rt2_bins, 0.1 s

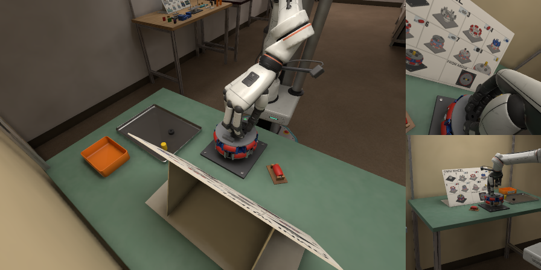R 623 90 121, -1 0 -100, 86 -51 0, 14, tips 21 49 176, 33 85 177, 9 86 177, -14 58 87, -30 57 78. Camera 1068 232 555, -59 -40 -71, -52 85 -5

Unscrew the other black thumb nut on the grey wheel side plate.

0 127 127 128 127 129 154 255 128 129 127 128 127 127 128 128 128 128 128 127 128 128 127
